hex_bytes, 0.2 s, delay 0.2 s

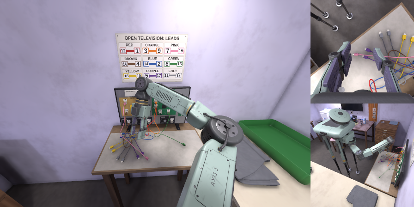R -92 372 399, -16 92 -36, -82 7 57, 46. Base. Head -3 27. Camera 566, 0 45 89, 100 0 0

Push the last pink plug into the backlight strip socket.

79E78C91790973A4569E0800800800800800
